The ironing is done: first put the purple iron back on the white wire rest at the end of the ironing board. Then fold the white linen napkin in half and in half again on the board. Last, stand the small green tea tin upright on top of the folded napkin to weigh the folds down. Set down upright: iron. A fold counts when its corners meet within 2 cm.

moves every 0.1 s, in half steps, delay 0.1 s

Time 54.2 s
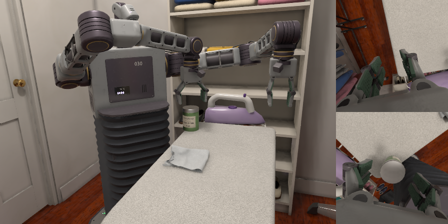C517 R519565523500600500403500477099e438491466 L593555474500600500404500529050e592522571

R495522502498500499495
R496538503
R498552504500500500493
R496558503500500500500
R496556503
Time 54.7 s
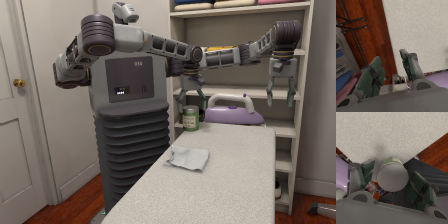C517 R519575524500600500403499477091e440494465 L593555474500600500404500529050e592522571

R496542503
R497526501
R497510501
hold
hold
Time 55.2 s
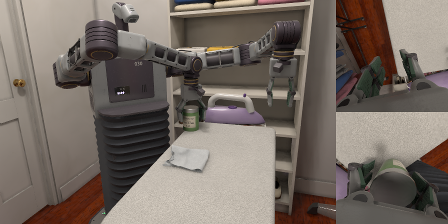C517 R519584524500600500403500477091e442498465 L593555474500600500404500529050e592522571

R497498501500500500471
hold
hold
hold
hold
hold
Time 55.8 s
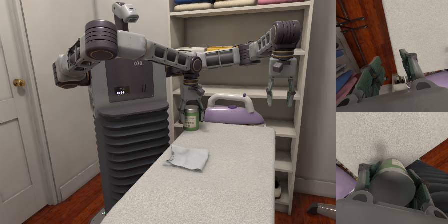C517 R519584524500600500403500477070e442498465 L593555474500600500404500529050e592522571

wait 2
R499484502
R499468502501500498500
R497450496
R495438488 L496496500
R494446484
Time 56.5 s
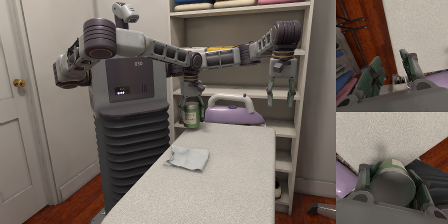C517 R519578524500600500403501477069e440496465 L594555474500600500404500529050e592522571

R494464484
R497482492
R498492499
hold
hold
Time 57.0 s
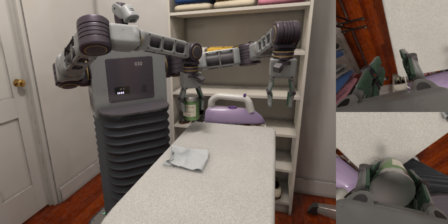C517 R519570520500600500403500477069e437494463 L593555474500600500404500529050e592522571

hold
hold
R494494486e495496497
R492490467
R489484441
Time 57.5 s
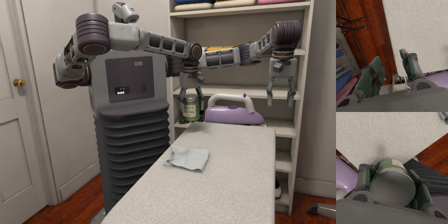C517 R518570518500600500403500477069e437493463 L593555474500600500404500529050e592522571

R487482418
R485484404
R484490396
R482494396
R484496396e459510475
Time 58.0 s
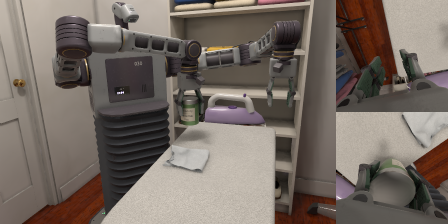C517 R515567493500600501403501477069e424495454 L593555474500600500404500529050e592522571

R484498396e463510480
R484496396e465514481
R482498396e469516482
R484498396
R485506404
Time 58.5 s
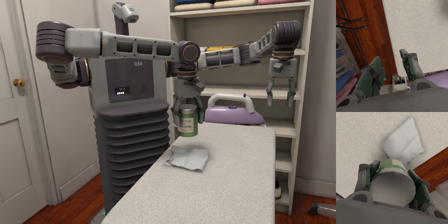C517 R512567467500600501403500477069e412498448 L593555474500600500404500529050e592522571

R486516415
R489520441
R493518468
R495510487
hold
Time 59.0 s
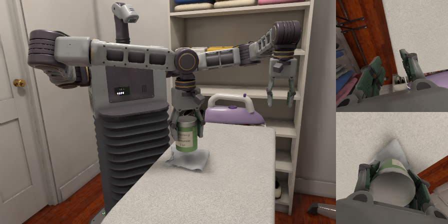C517 R509573446500600500403500477069e408503444 L593555474500600500404500529050e592522571

hold
hold
R497510501
R499526502
R498536504
R498536504
